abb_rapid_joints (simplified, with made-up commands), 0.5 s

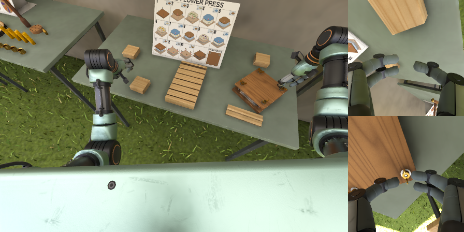R joints 35 42 70 35 -108 60, 526 -545 82, 0 0 -100, 26 -96 0, 21, tips 0 -20 130, 12 16 129, -12 20 130. L joints 21 -1 101 0 -87 -55, 634 231 86, 58 -1 -82, -47 82 -34, 24, tips 0 22 129, 12 -20 131, -12 -20 130. Torso joints 672. Base. Camera 116 -3 613, 45 -1 -89, -3 -100 0
T_ROB_R: MoveAbsJ [34.6,41.8,69.5,35.3,-108.5,60.5], v10, fine, tool0;
T_ROB_R: g_MoveTo 21.2;
T_ROB_R: Set_thumb [0.0,-19.9,129.5];
T_ROB_R: Set_index [11.5,16.4,129.5];
T_ROB_R: Set_middle [-11.5,20.4,130.2];
T_ROB_L: MoveAbsJ [21.4,-0.9,101.3,-0.5,-87.3,-54.9], v10, fine, tool0;
T_ROB_L: g_MoveTo 24.2;
T_ROB_L: Set_thumb [0.0,21.5,129.3];
T_ROB_L: Set_index [11.5,-19.9,130.6];
T_ROB_L: Set_middle [-11.5,-19.6,130.5];
Set_torso [671.9];
Set_base [0.0,0.0,0.0];

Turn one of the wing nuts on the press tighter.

T_ROB_R: MoveAbsJ [34.7,41.9,69.5,35.3,-108.7,49.0], v10, fine, tool0;
T_ROB_R: g_MoveTo 20.7;
T_ROB_R: Set_thumb [0.0,-19.3,129.6];
T_ROB_R: Set_index [11.5,18.3,130.5];
T_ROB_R: Set_middle [-11.5,19.6,130.3];
T_ROB_L: g_MoveTo 24.6;
T_ROB_L: Set_index [11.5,-20.0,130.6];
T_ROB_L: Set_middle [-11.5,-19.9,130.6];
